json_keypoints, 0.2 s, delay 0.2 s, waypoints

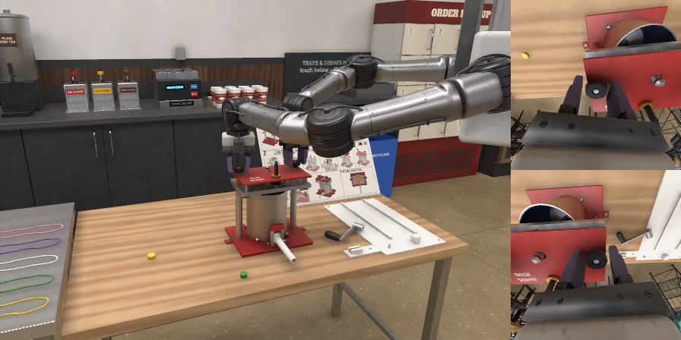R 538 127 254, 0 0 -100, -61 -79 0, 41. L 672 261 254, 0 0 -100, -87 -49 1, 41. Base. Camera 160 1262 631, 39 -86 -33, -91 -42 1
{"right": {"points": [537.3, 126.8, 373.9, 556.1, 150.9, 253.9, 519.1, 102.3, 253.8]}, "left": {"points": [672.1, 261.3, 373.6, 644.9, 246.1, 253.7, 698.2, 276.0, 253.4]}, "base": [0.0, 0.0, 0.000]}

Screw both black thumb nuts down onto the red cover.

{"right": {"points": [537.8, 126.2, 374.3, 548.3, 147.3, 254.3, 528.1, 104.8, 254.3]}, "left": {"points": [671.7, 261.9, 373.5, 653.5, 246.0, 253.6, 688.9, 277.0, 253.4]}, "base": [0.6, 0.4, 0.000]}
